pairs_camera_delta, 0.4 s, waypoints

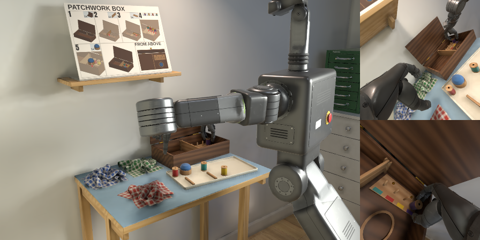R 158 99 1741, 12 94 33, -59 -20 78, 39, tips 15 20 124, 23 73 125, 6 77 126, -10 40 66, -21 39 59. L -68 98 1313, -5 82 56, 18 56 -81, 73, tips 15 -2 125, 24 -90 126, 6 -91 125, -10 -40 66, -21 -39 60. Base. Camera 604, -2 -97 -26

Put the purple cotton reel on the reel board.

R: position x=+1 y=-48 z=-26 rotation rx=+0.0 ry=+0.0 rz=-0.1 grip=-2 thumb thumb_x=+0 thumb_y=+1 thumb_z=+1 index index_x=+0 index_y=+0 index_z=+0 middle middle_x=+1 middle_y=-4 middle_z=+0 little little_x=+0 little_y=+0 little_z=+0 | L: position x=+0 y=+0 z=+0 grip=+1 thumb thumb_x=+0 thumb_y=+0 thumb_z=+0 index index_x=+0 index_y=+0 index_z=+0 middle middle_x=+0 middle_y=+0 middle_z=+0 ring ring_x=+0 ring_y=+0 ring_z=+0 little little_x=+0 little_y=+0 little_z=+0
